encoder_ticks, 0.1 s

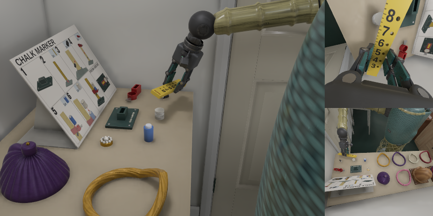R joints 97 35 76 101 84 59 -61, 812 -20 102, 28 26 -92, 72 58 39, 35. Torso joints 565. Camera -90 351 518, 83 -30 -47, -34 -94 1
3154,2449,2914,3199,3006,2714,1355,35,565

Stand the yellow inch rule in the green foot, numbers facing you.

3119,2476,2961,3239,2962,2591,1563,0,553
